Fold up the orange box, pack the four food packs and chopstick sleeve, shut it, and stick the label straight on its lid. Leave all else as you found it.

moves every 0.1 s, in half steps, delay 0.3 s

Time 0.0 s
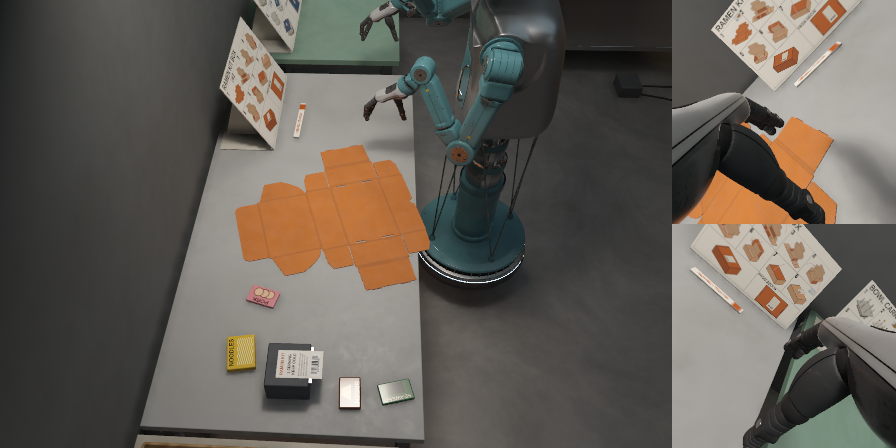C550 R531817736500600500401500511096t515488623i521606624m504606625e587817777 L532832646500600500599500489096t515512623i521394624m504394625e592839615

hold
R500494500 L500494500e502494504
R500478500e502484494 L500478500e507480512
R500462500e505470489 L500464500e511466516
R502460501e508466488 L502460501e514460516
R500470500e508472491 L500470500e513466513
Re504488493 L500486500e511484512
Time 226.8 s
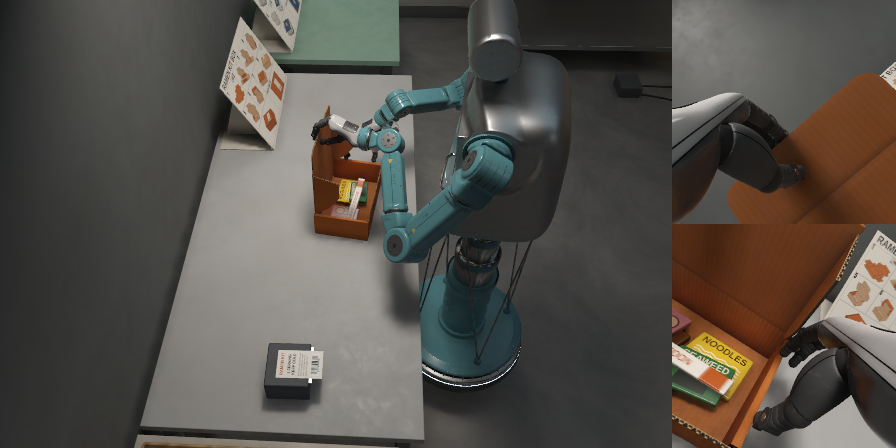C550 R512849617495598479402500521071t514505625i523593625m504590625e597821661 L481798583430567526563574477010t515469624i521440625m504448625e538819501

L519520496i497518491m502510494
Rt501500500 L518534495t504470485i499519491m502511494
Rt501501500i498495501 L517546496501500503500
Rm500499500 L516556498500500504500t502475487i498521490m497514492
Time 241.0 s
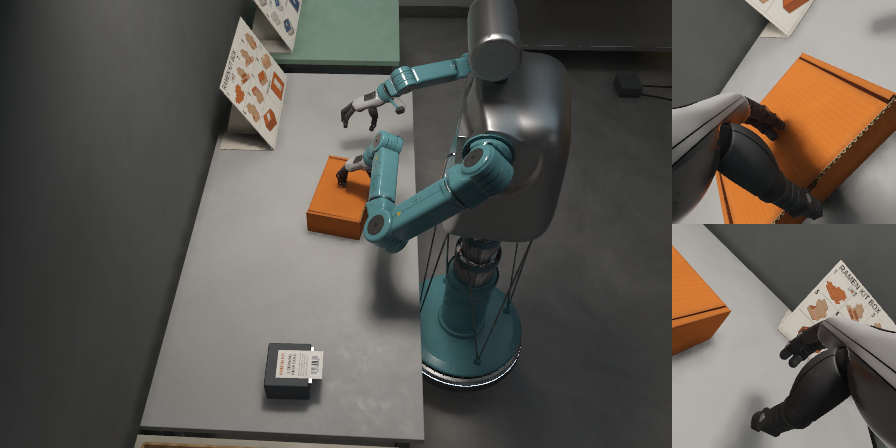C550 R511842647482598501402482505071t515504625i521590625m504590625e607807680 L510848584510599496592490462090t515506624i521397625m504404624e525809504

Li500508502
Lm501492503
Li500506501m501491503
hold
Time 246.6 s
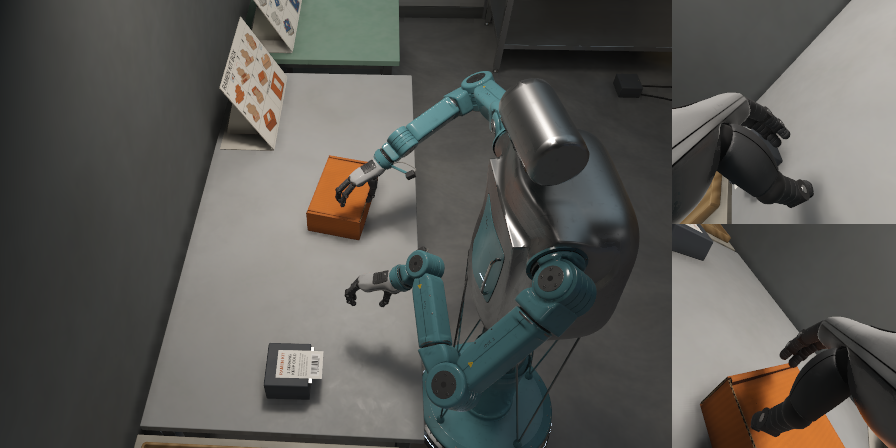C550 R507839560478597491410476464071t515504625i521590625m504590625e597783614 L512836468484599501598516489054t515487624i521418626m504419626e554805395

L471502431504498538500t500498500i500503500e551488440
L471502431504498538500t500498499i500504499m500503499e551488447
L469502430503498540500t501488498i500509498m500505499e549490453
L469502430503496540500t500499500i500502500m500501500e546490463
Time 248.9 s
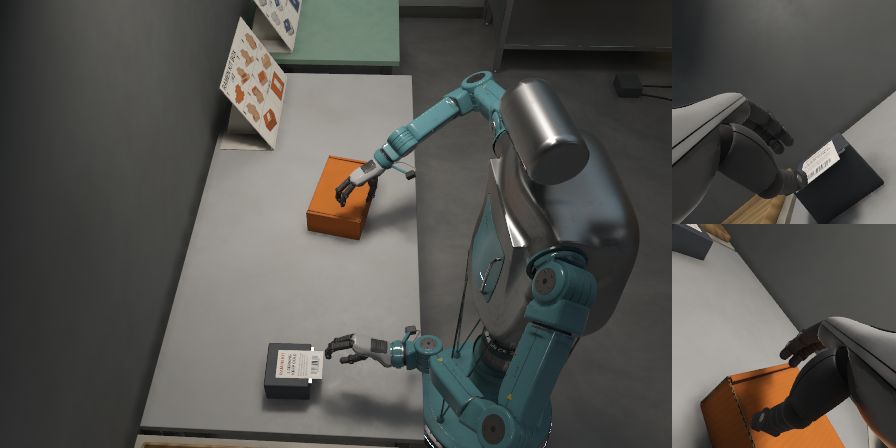C550 R507839560478597491410476464071t515504625i521590625m504590625e597783614 L493843434426567504567574496033t515477624i521429625m504429625e578805372

L457502501e477500516
L476498501
L491500499
hold
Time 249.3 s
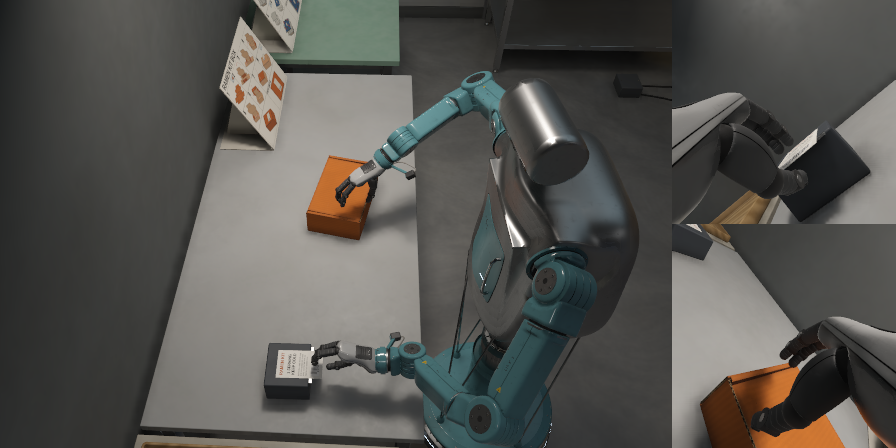C550 R506839560478597491410476465071t515504625i521590625m504590625e597783614 L484853435426567503567574497033t515477624i521429625m504429625e572808378

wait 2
Lt500495500i500505500m500504500
hold
Lt500495500i500506500m500504500
Lt500496500i500506500m500504500
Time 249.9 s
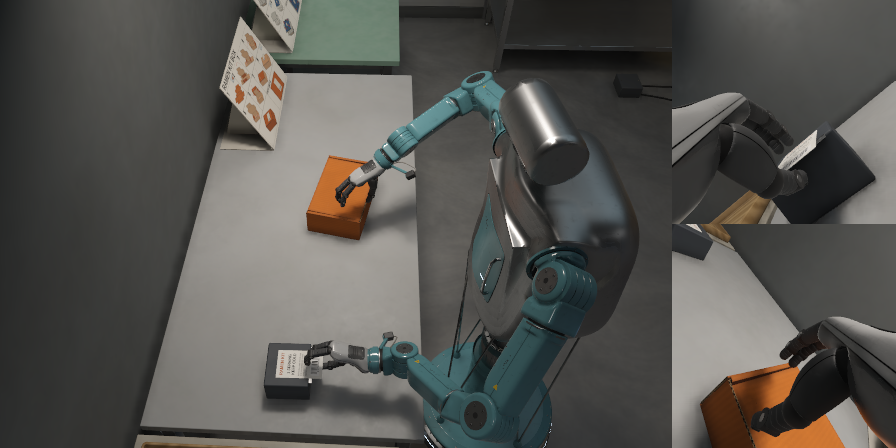C550 R507839560478597491410476464071t515504625i521590625m504590625e597783614 L480853435426567503567574497033t515477624i521429625m504429625e571808379

Lt500496500i500506500m500504500
Lt500496500i500506500m500504500
Lt500496500i500506500m500504500
Lt500496500i500506500m500504500
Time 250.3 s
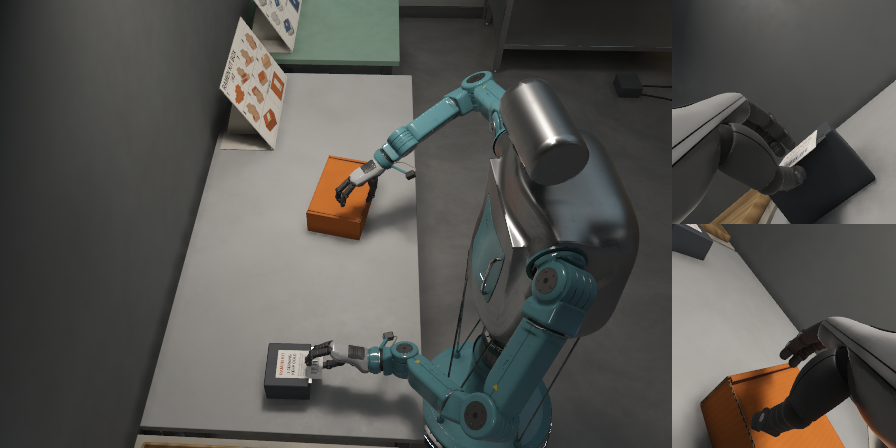C550 R507839560478597491410476464071t515504625i521590625m504590625e597783614 L480853435426567503567574497021t515471624i521436626m504434625e571808379

Lt500496500i500506499m500504500
Lt500496500i500506499m500504500
Lt500496500i500501500m500505500
Lt500501500m500505500
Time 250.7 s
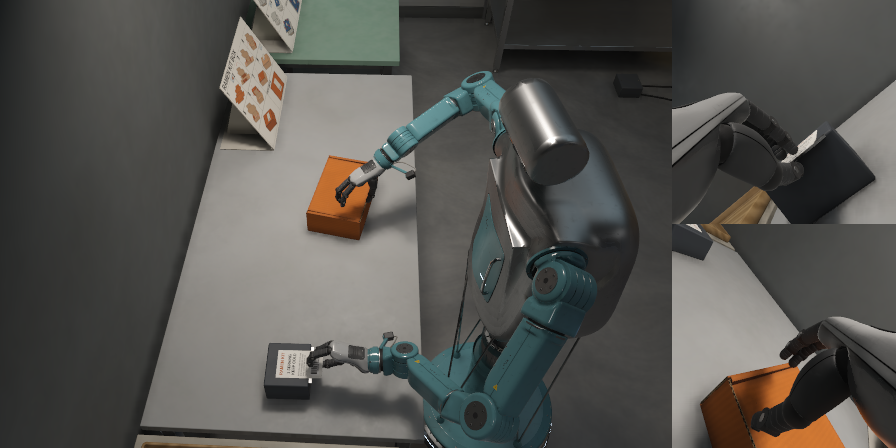C550 R507839560478597491410476464071t515504625i521590625m504590625e597783614 L480853435426567503567574497010t515467624i521443626m504439625e571808379

Lm500505500
Lm500505500
Lt500493498i500504498m500500499
Lt500490498i499506498m500501499
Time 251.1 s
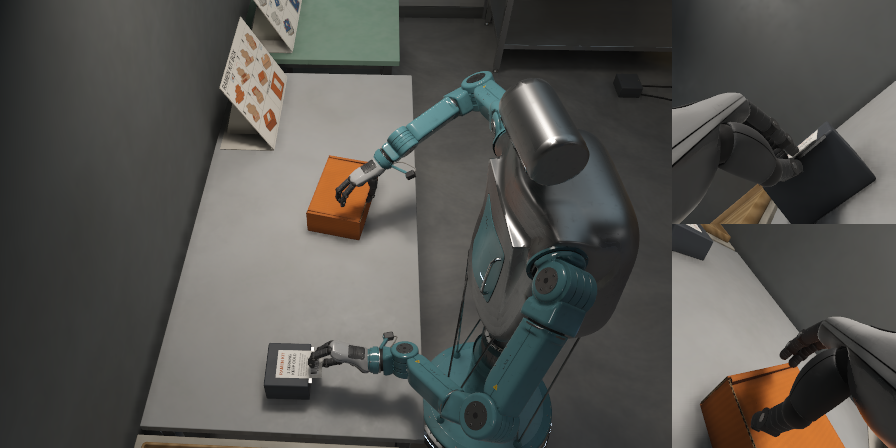C550 R507839560478597491410476464071t515504625i521590625m504590625e597783614 L480853435426567503567574497004t515464625i521445626m504445625e571808379

Lm500501498
Li499507498m500503498
L503494499t501494498i500508497m500504498
L506482499t501494498i500509497
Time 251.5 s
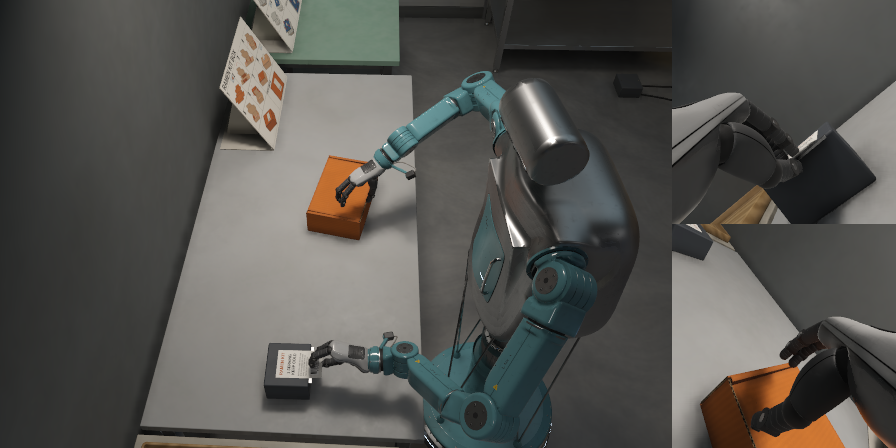C550 R507839560478597491410476464071t515504625i521590625m504590625e597783614 L480853435426567503567574497002t515463624i521446625m504445625e571808379

L513464499t501493497i499510496m500504498
L522446500t501492497
L522432500t501491497
L522422500m500503499e503468469
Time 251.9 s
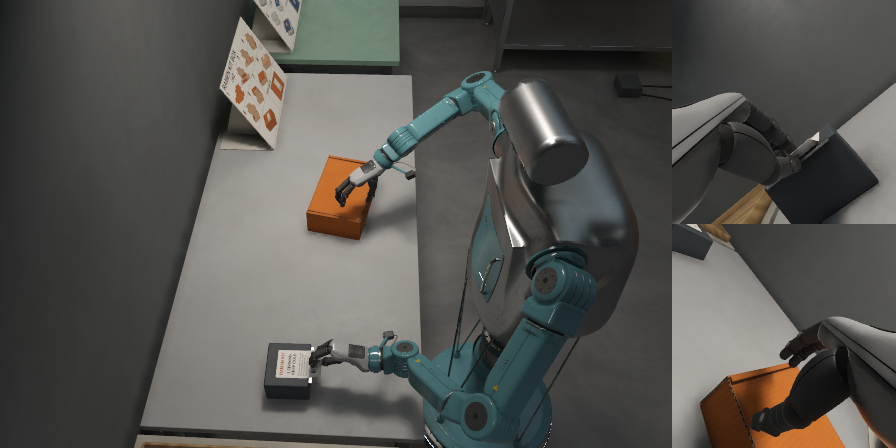C550 R506839560478597491410476465071t515504625i521590625m504590625e597783614 L480851435426567503567574497000t515460624i521448625m504447624e571807378

L520424499e500468471
L518436498e501474477
L513456499e501484487
L504478500
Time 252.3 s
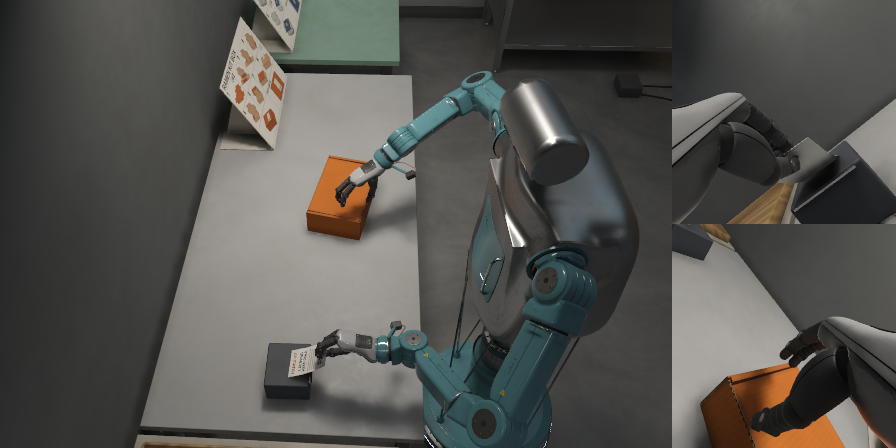C550 R506839560478597491410476464071t515504625i521590625m504590625e597783614 L485837435426567503567574497000t515460623i520450625m504447624e573802372

hold
hold
hold
L500480500
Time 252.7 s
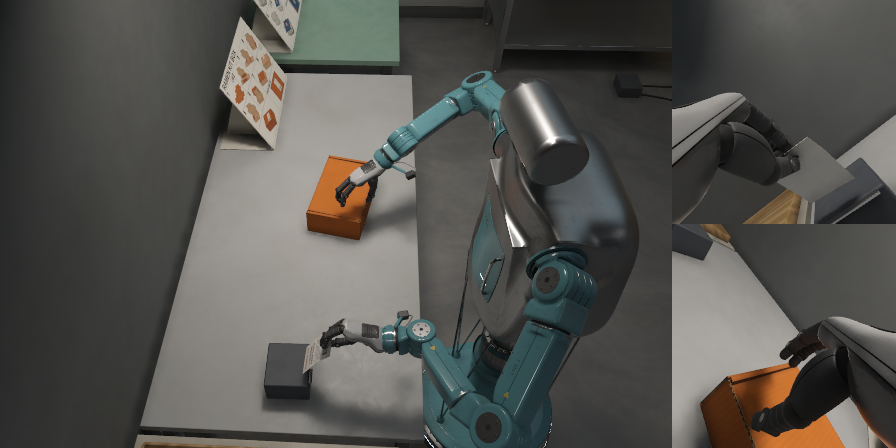C550 R507839560478597491410476464071t515504625i521590625m504590625e597783614 L488828435426567503567574497000t515460623i520450625m504448624e573798369

L500458500
L500450500
L500458500
L500476500
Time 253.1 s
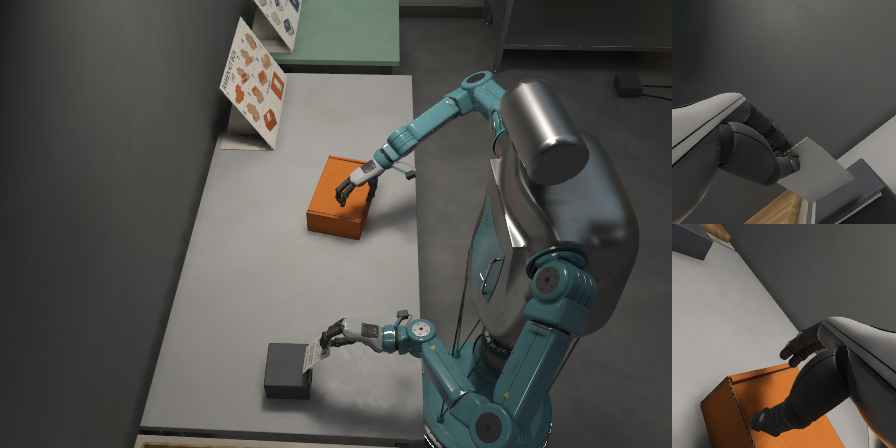C550 R507839560478597491410476465071t515504625i521590625m504590625e597783614 L488826435426567503567574497000t515460623i520450625m504448624e573798369

L500490500
hold
hold
hold
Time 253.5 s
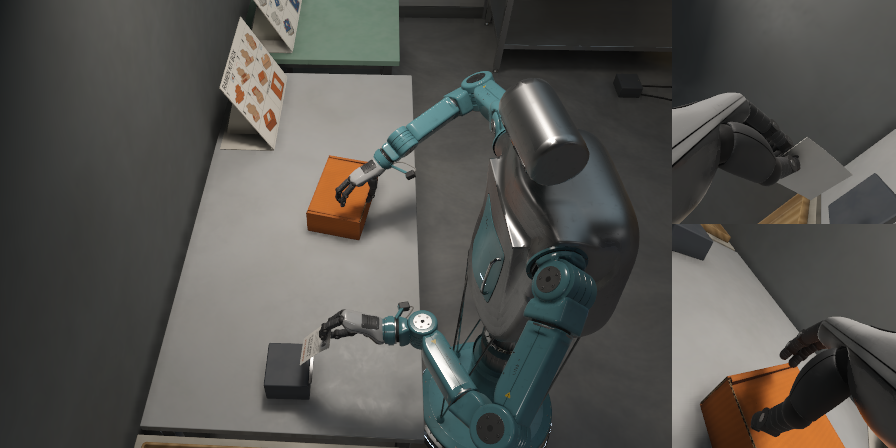C550 R507839560478597491410476464071t515504625i521590625m504590625e597783614 L488818435426567503567574497000t515460623i520450625m504448624e572795367

B500497499
B499490498
B498480496
B497470493
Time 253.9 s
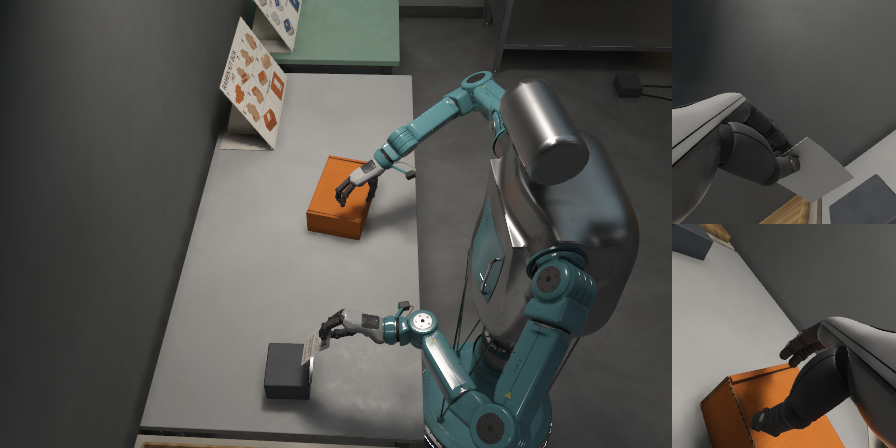C550 R507839560478597491410476465071t515504625i521590625m504590625e597783614 L488818435426567503567574497000t515460623i520450625m504448624e572795367

Lt501490497m500502500 B496461490
B495453489
B494446487
B493441486
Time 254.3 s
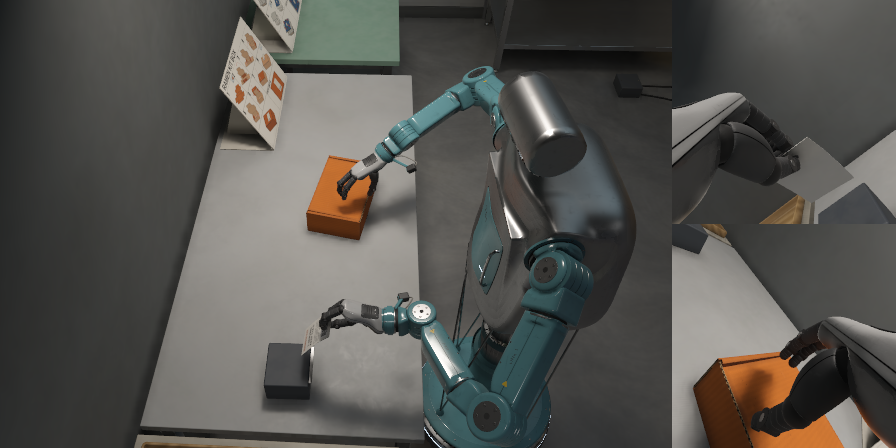C550 R508839569478597491409476466071t515504625i521590625m504590625e599783622 L488818444426567504567574496000t515460623i520450625m504448624e571795376

B493437485
B493435485
B493434484
B493435484
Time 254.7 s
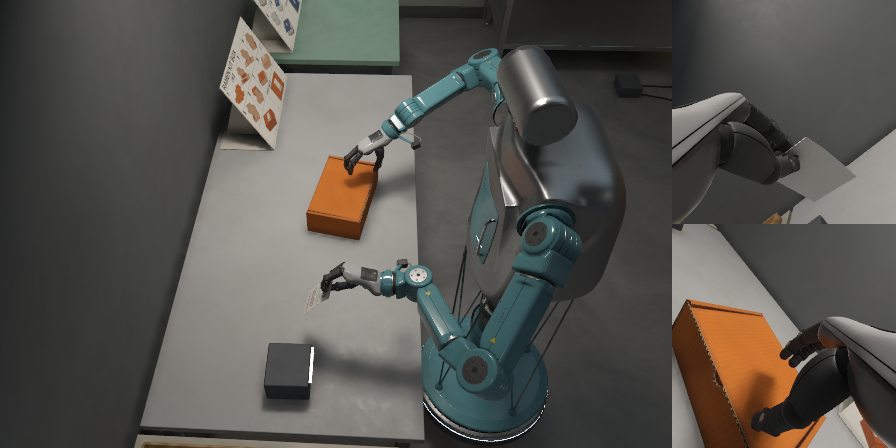C550 R513839593477597492408476469071t515504625i521590625m504590625e607783646 L488818469426567507567574494000t515460624i520449625m504447625e569795401

B493438485
B494442486
B494448488
B495455490
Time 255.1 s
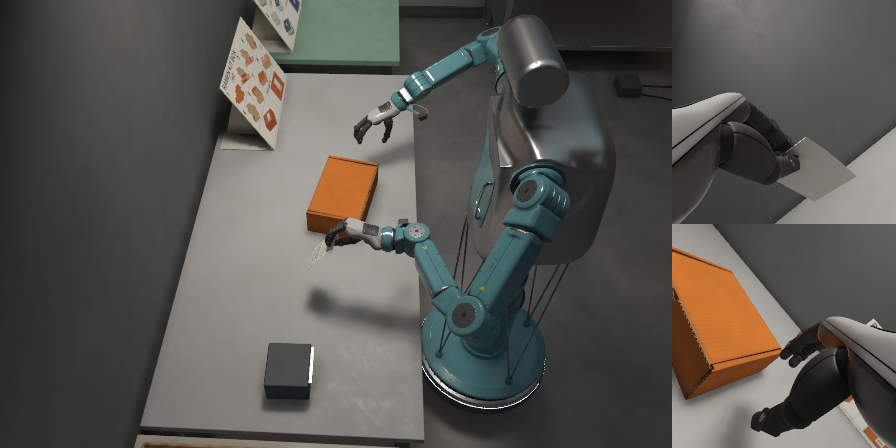C550 R521839627477597493407476473071t515504625i521590625m504590625e618783676 L491818504426567510566574491000t515460624i520449625m504447625e568795432

B496463491
B497472493
B498482495
B499492498
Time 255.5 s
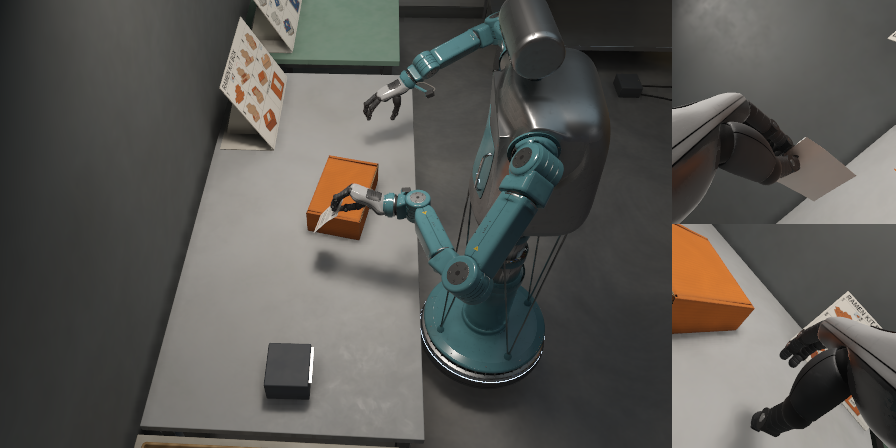C550 R530839658477597494406476477071t515504625i521590625m504590625e627783699 L494818537427567513566574488000t515460624i520449625m504447625e568795458

hold
hold
hold
hold
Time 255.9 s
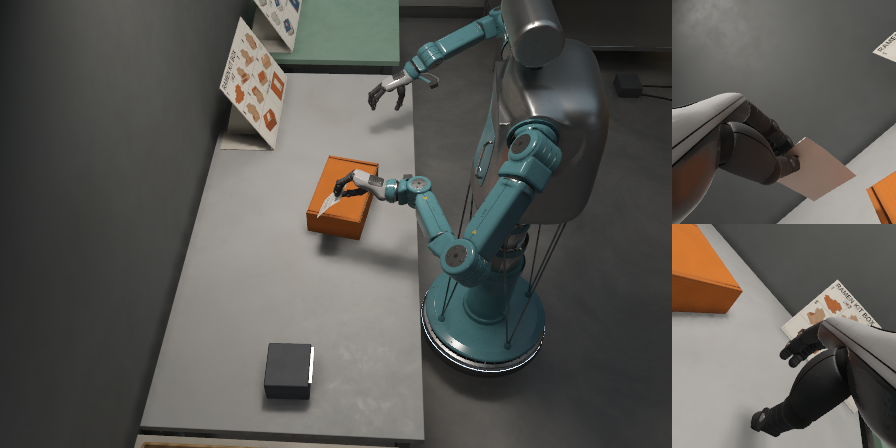C550 R534839668477597494405476479071t515504625i521590625m504590625e631783708 L496818548427567514566574487000t515460624i520449625m504447625e569795467

R483498479501492498500i500499500m500498500 L502504530500502500500
R463494454503484495500t500506500i500493500m500493500 L501510560
R446492436504476493500t500511500i500488500m500488500 L501516584500504500500
R442492427505472492500i500488500m500488500 L503516595500504500500e467538576
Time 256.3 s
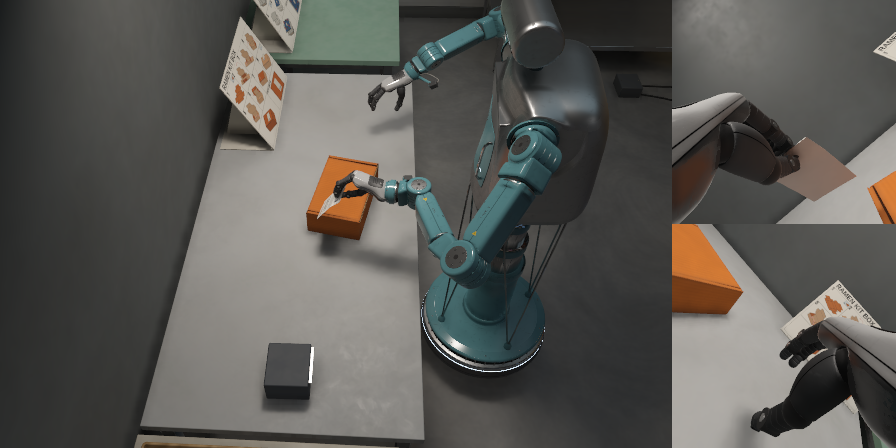C550 R533839668477597494405476479071t515504625i521590625m504590625e631783707 L496818547427567514566574487000t515460624i520449625m504447625e569795467

R441490421505470492500t500510500i500488500m500488500 L505516599500504500500e468534582
R441488421504470491500t500509500i500493500m500493500 L504516600500506500500e473530585
R440488423504472491500t500509500i500495500m500495500 L502518599500506500500e480528587
R440490423505472492500t500500499m500499500 L502516597500504500500e483522585
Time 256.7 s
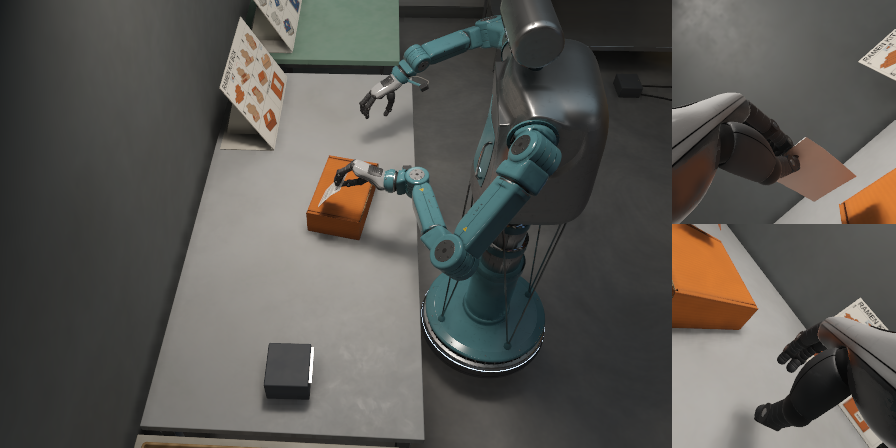C550 R524838656482598494409481464052t515513625i521579625m504579625e618793703 L496820563428567516565574485000t515460624i520449625m504447625e563803480

R440490423504472493500t500504499i500494499m500496499 L503514580500504500500e488516573
R441490426504472493500t500500499i500499500m500499500 L503510562500504500500
R450492437504476493500t500505500i500498500m500499500 L504506534
R462494449503482495500t500500501i500501500
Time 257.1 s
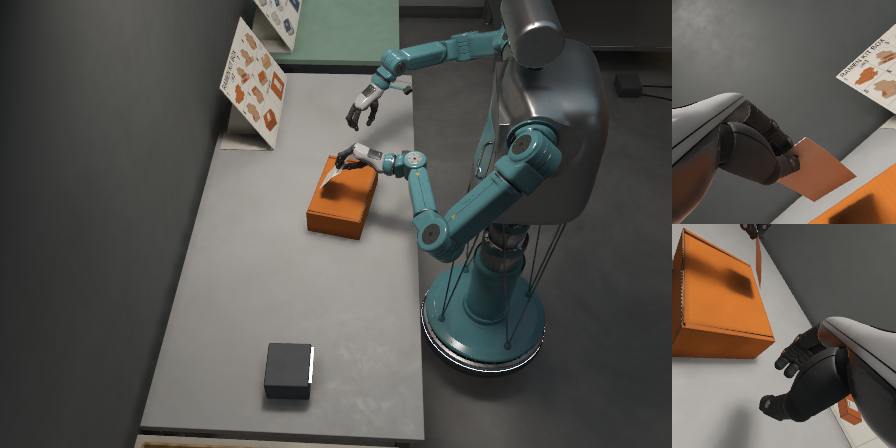C550 R513836642489599494416488447035t515522625i521572625m504572625e597799692 L497824581428567518565574483000t515460624i520449625m504447625e559809498

R478496471t500501500i500498500m500499500 L502500501
Rt500506499i500495499m500497500 L500500500
R500500500500500500500t500501500i500501500m500499500
R502500501i500502500m500501500 Li500508497m501503498
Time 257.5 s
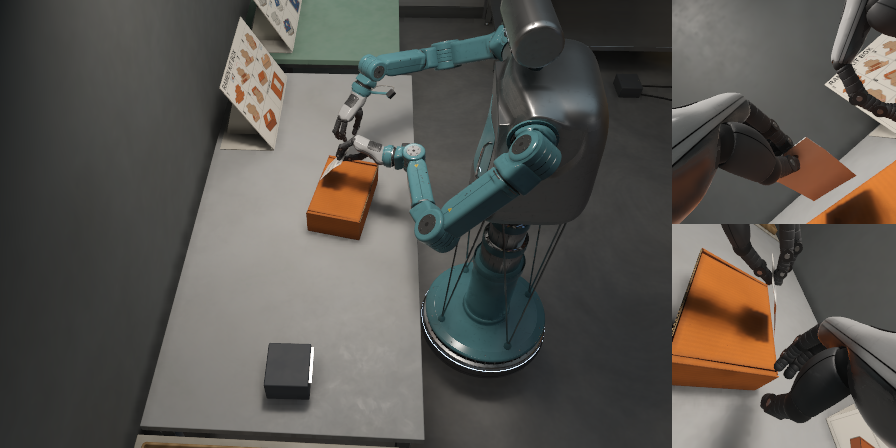C550 R501835626496600496428495431031t515524624i521569625m504570625e581799681 L497825592428567519564574482000t515460624i520449625m504447625e558810505

hold
Rm500501500
hold
L499500497
